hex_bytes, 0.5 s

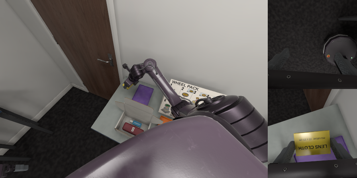R -35 586 477, -27 90 35, 64 -10 76, 83. L -562 601 -55, 0 100 0, 86 0 50, 110. Base. Head -30 54. Camera 1647, 0 81 59, 100 0 0

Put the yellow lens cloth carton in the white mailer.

AFE45A4D9707A45B054CD8027FC803800800800000800800800800800
